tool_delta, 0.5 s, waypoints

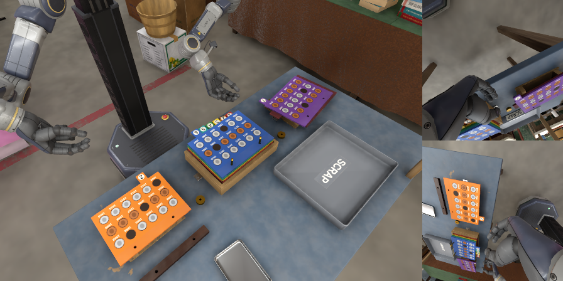R -335 514 415, 96 20 20, -20 98 -4, 19, tips 15 30 124, 24 64 125, 6 64 125, -10 40 66, -22 40 59. L 79 663 749, 81 7 -58, 6 -100 -4, 19, tips 15 -30 125, 23 -64 125, 6 -64 125, -10 -40 66, -21 -40 59. Base. Camera 727, -2 79 62, 100 2 0

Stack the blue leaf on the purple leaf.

R500500500500500500501t500500500i500501500m500500499r500500500l500500500 L321505457501494501501t500500500r500500499l500501501 B500500500
